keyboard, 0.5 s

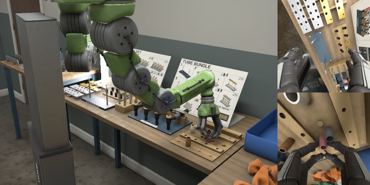R 322 635 1117, 9 94 -33, 96 0 26, 18, tips 18 -17 147, 18 17 146, -18 9 143, -18 -8 143. L -257 460 1661, 0 100 0, 92 0 40, 126, tips 18 74 147, 18 -74 147, -18 -74 147, -18 74 147. Base. Camera 1529, 0 35 93, 100 0 0

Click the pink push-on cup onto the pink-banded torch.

R> r20 x15 thumb 0 2 -1 index 0 -2 0 middle 0 -2 0 ring 0 2 0
